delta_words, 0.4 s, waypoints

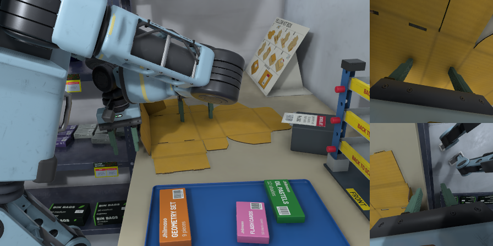R -182 421 815, 7 100 0, -98 7 -17, 46. L 21 438 1063, 3 99 -13, 98 0 20, 90. Base. Camera 454, -2 40 92, 100 5 0

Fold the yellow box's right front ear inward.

R right 37 up 19 away 31 tipaway 1 cw 3 tipright 8 open 28 L left 2 down 8 tipleft 1 open 1 B500500500
